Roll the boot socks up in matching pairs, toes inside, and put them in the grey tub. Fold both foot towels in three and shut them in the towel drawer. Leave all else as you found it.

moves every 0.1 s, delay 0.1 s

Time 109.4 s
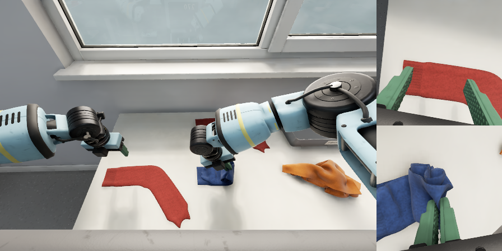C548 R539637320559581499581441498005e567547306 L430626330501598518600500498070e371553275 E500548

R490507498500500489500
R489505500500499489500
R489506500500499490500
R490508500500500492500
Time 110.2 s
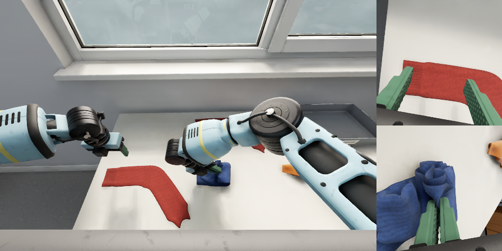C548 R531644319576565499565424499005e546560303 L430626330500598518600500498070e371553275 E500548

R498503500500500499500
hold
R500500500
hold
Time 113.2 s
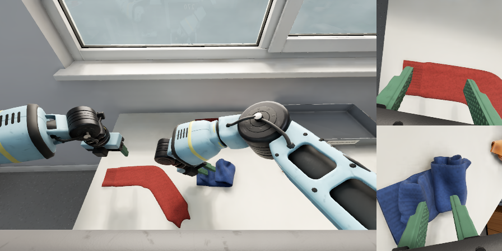C548 R523641319573569499569427499035e543557303 L430626330501598518600500498070e371553275 E500548

R497490500499500509505
R496490500500500509500
R497490500500501509500
R498494500
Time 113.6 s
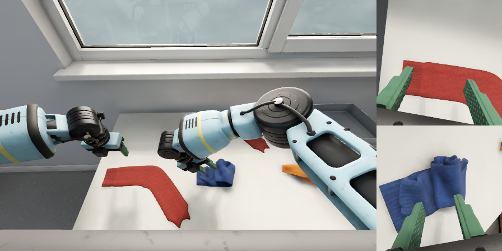C548 R522637319564577499577436499040e548553304 L430626330501598518600500498070e371553275 E500548

R500498500
hold
R500500500500500500500
R501500500500500501503
R506497500500500506500
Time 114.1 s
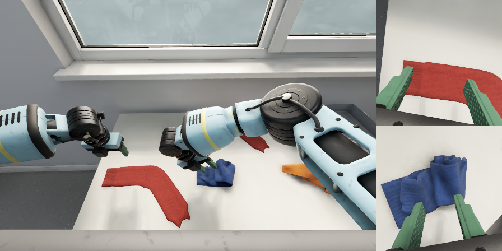C548 R522636319561579499579439499040e551551305 L430626330501598518600500498070e371553275 E500548

R510495501500500512500
R513493501500500515500
R513493500500500516506e543485500
R513493500500500515500
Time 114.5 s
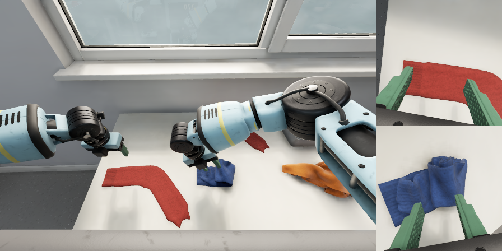C548 R526633319547588499588453499049e568546306 L430626330501598518600500498070e371553275 E500548

R512492501500500515500
R512493501500500515500
R513493501500500515500
R513499500500500515500
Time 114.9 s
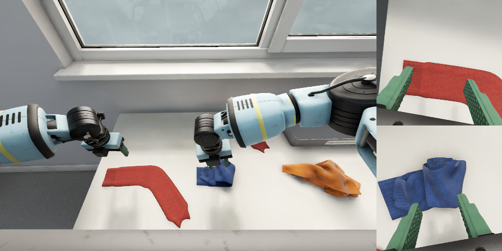C548 R531630320525597500597475499049e586543303 L430626330501598518600500498070e371553275 E500548

R512504500500500515503
R512508500500501515500
R512508500500501515500
R513508500500500515500
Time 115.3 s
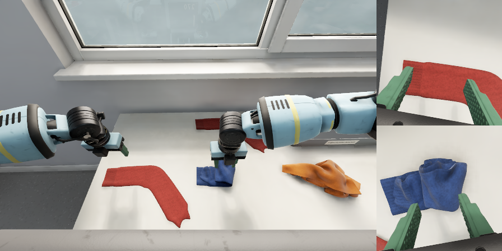C548 R536632320506600500600494499052e599545298 L430626330501598518600500498070e371553275 E500548

R513507500500500515500e532507480
R512507500500500515500
R511506500500500514500
R507504500500500509500
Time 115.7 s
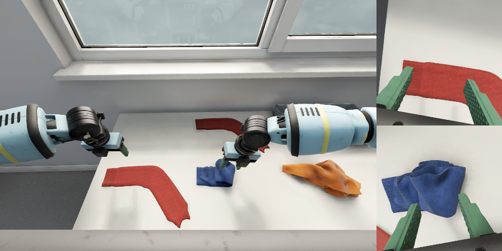C548 R541635320483599501599517499052e613548289 L430626330501598518600500498070e371553275 E500548

hold
hold
hold
R501505500
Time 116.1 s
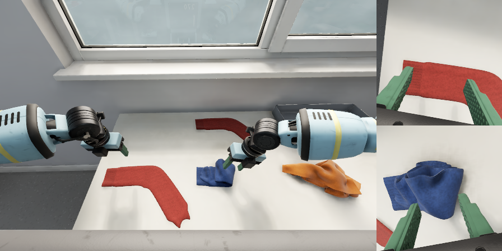C548 R543636320476597501597524499052e617550285 L430626330501598518600500498070e371553275 E500548

R502510500499500501500
R502513500
R502512500500500501500
R501512500
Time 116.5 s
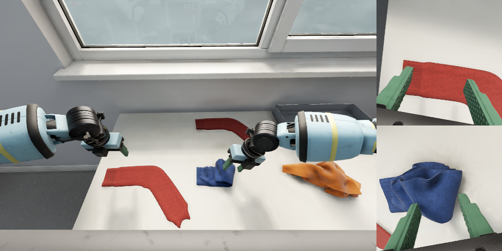C548 R544639320475597500597525499052e617552285 L430626330501598518600500498070e371553275 E500548

R502512501500500501500
R502512500500500501500
R502512500
R501512500
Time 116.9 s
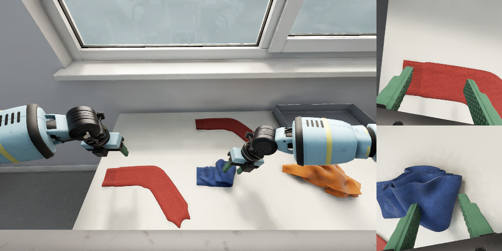C548 R545645320473596500596527499052e617555285 L430626330501598518600500498070e371553275 E500548

R500512500500500499500
R500511500500500498500
R500510500500500497496e493501505
R499507500500500499500e496500503
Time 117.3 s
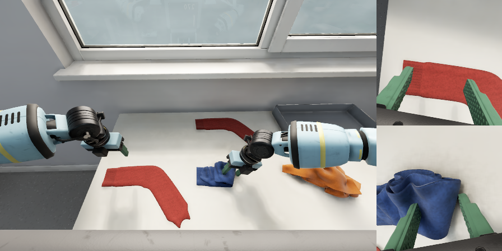C548 R545650320475597500597525499052e615558286 L430626330501598518600500498070e371553275 E500548

R498503500500500501495
R498502499500500502500
R498502499500500503494
R497502499500500503500
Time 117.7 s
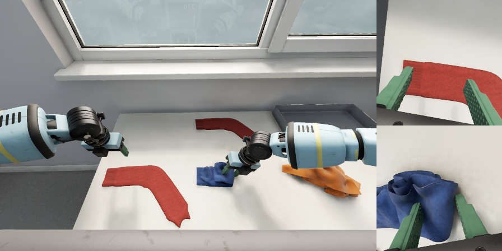C548 R544651320473596500596527499039e615558286 L430626330501598518600500498070e371553275 E500548

R498502500500501503495
R498502500499500504500
R498502500499500505495
R497502499500500505500
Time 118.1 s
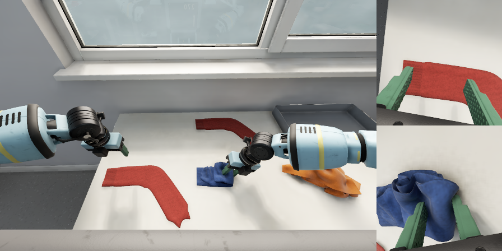C548 R542651320467594500594533498030e616559284 L430626330501598518600500498070e371553275 E500548

R498502499500500505494
R497502499500500507500
R497502500500500508494
R497502500500500509500
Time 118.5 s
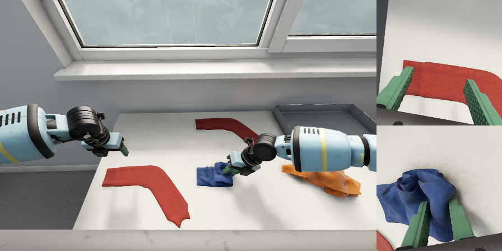C548 R541651320459591501591541499025e618561282 L430626330501598518600500498070e371553275 E500548

R498502500500500510500
hold
R499502500500500502500
hold
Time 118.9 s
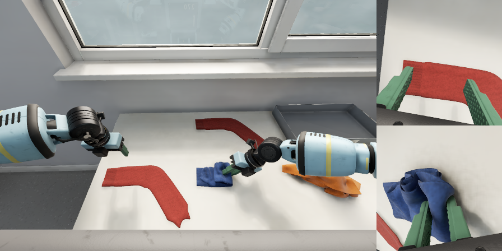C548 R541651320448586501586552499021e620564279 L430626330501598518600500498070e371553275 E500548

R499502500499500500490
hold
R500502500500500500500
hold
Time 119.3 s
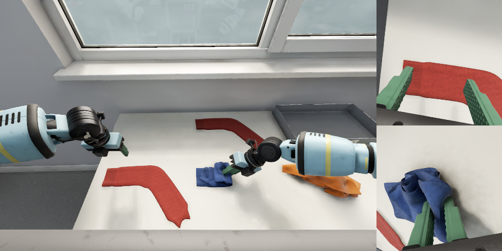C548 R540651320448585500585552498015e620564279 L430626330501598518600500498070e371553275 E500548

hold
R500502500500500500493
hold
R500502499500500500493
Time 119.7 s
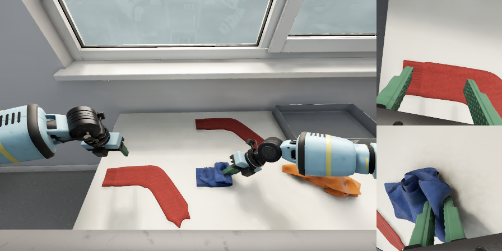C548 R540650320448585501585552499013e621564278 L430626330501598518600500498070e371553275 E500548

R500502499500500499493
R500502500500500499494
hold
hold
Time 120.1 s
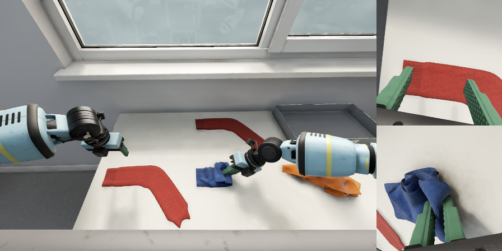C548 R540650320448585501585552499012e621564278 L430626330501598518600500498070e371553275 E500548

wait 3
R500502500499500499500
R498498499499500496500
R495493499500500492500e491486513
R494491500500499489500
R495489501500500489500
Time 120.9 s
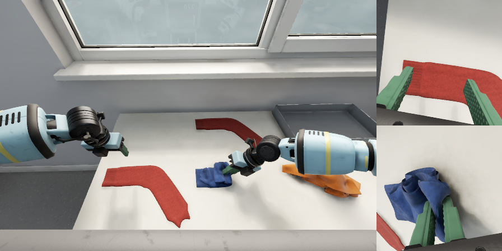C548 R539648320455589501589545498012e618560283 L430626330500598518600500498070e371553275 E500548

R495489500500500489500
R495489500500500489500
R494491499499500488500
R493493499499500486500
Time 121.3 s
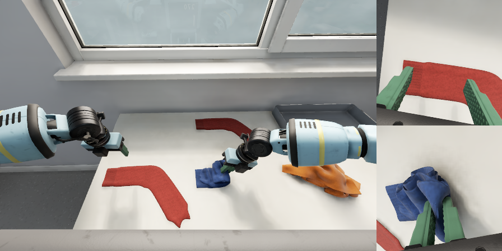C548 R537644320468595501595532498012e614556287 L430626330500598518600500498070e371553275 E500548

R493494500500499485500
R493494500500500484500
R493494500500500484500
R494494499500500485500
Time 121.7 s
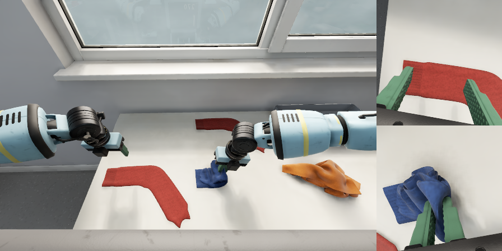C548 R534641320492600500600508498012e600551297 L430626330500598518600500498070e371553275 E500548

R494494499500500485500e467489516
R493494499500500484500
R492496500500500483500
R491498500500499482500
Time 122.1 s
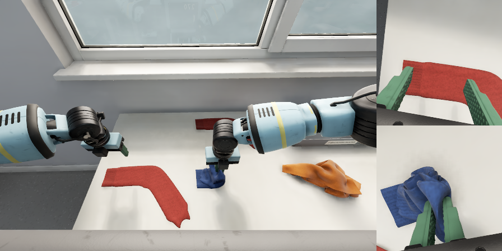C548 R531638319515599500599485498012e585547303 L430626330500598518600500498070e371553275 E500548

R491500499499499482500
R491499499500500481500
R490499499500500481500
R490499499500500482500
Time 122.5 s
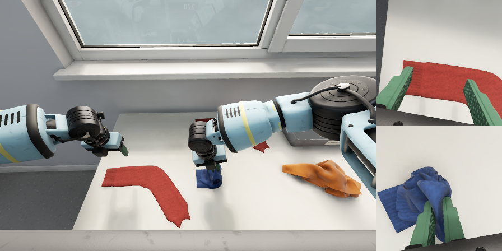C548 R528638319538592499592462499012e571548306 L430626330500598518600500498070e371553275 E500548

R491501498500500485500
R491503499500500487500
R492504499500500488500
R492505499500499489500e469510494
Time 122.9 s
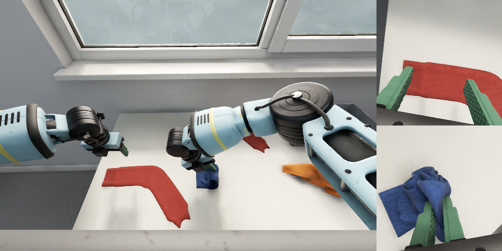C548 R523638319560580498580440499011e551553305 L430626330500598518600500498070e371553275 E500548

R492505499500499489500
R491505499500500490500
R491506499500500492500
R491507499500500494500
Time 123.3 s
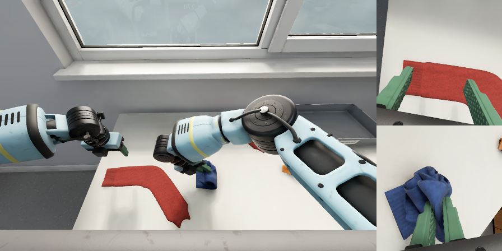C548 R519640319572570498570428499011e539559301 L430626330501598518600500498070e371553275 E500548

R491509499501500495500
R492509498501499495500
R495505499
R498501500500500499500
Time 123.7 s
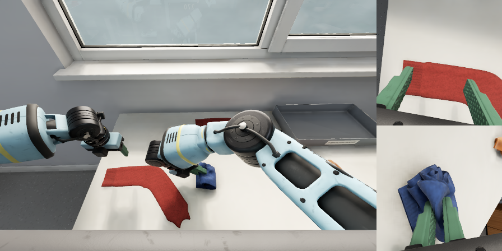C548 R515644318577564499564423499011e532564298 L430626330501598518600500498070e371553275 E500548

hold
hold
hold
hold
hold
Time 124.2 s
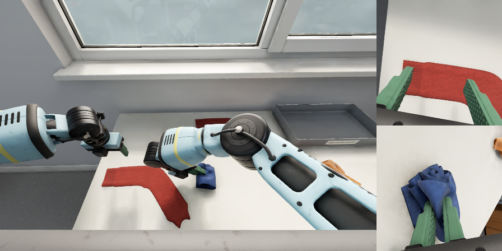C548 R515644318577564499564423499011e532564298 L430626330501598518600500498070e371553275 E500548

R495503498500500504500e507505501
R490505497500500508510e511508502
R493503498500500506504e509505501
R498500499e504501501
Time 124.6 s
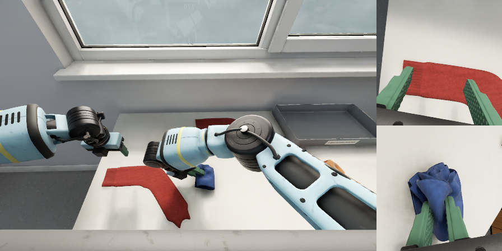C548 R513645317572569499569428499020e534566298 L430626330501598518600500498070e371553275 E500548

R502499500500500500504
R502498500500500500509
R502497500
R502498500500500500505
